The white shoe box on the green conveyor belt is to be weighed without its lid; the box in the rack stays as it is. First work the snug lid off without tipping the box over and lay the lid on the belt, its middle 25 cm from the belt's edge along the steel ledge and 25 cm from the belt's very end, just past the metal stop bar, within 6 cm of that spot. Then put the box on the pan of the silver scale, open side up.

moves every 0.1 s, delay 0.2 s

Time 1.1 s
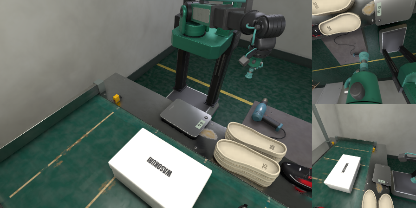C546 R587611399500600500420500560040e583570423

hold
R494502499499500499500
R484506496498501497500
R471510493497502495500
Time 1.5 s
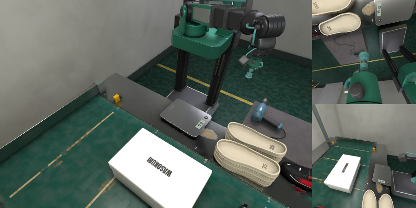C546 R586612399501600499420501560040e582570423

R459513491495502493500
R451516489492502490500
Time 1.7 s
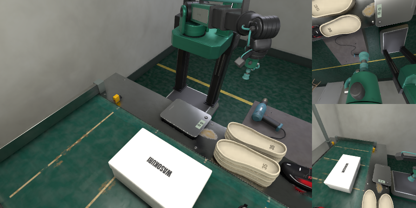C546 R579614397505600497421506561040e576572423

R444518488490503487500
R440520487489505484500
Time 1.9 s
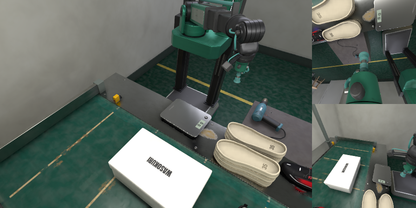C546 R569617395512599491423516562040e565575423

R438520486488505482500
R440520486488505481500
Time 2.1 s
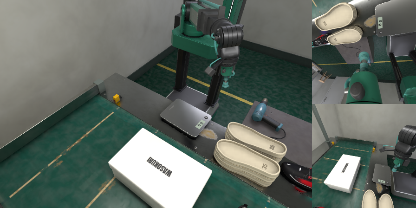C546 R556622392524596483428530563040e551579424

R439520486487505480500
R439521486487505479500
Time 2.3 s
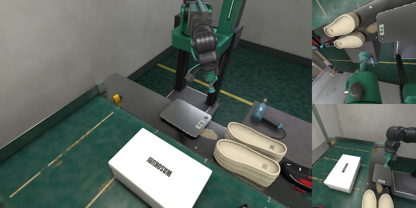C546 R544626389536589474435544562040e535585426

R439520487487505478500
R438521486487504477500
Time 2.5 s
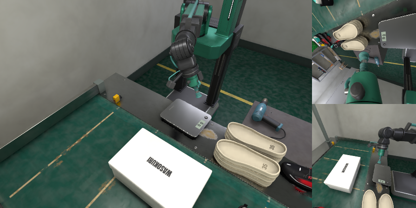C546 R531630386548580464445559559040e520592427

R439520486488504477500
R439520486488504477500
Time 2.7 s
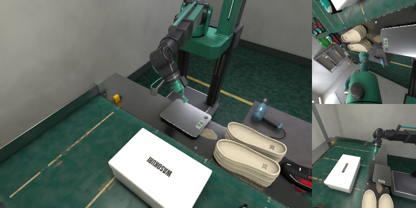C546 R522633384557571458454569556040e504600427

R440520486488503477500
R440521486489503478500
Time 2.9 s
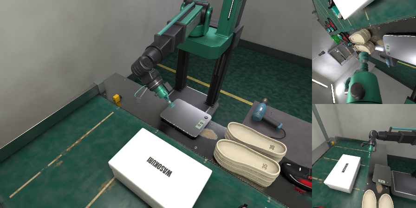C546 R509637381566557451468580551040e489610427

R441520486490502479500
R441520486490501480500
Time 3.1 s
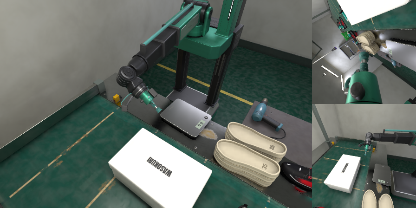C546 R494643378574538445486589543040e475620425

R439521485491501481500
R442524482492501483500
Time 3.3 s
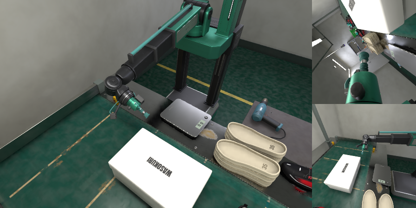C546 R485646376577526442496593538040e462630423

R445528479492501485500
R460530476494500489500
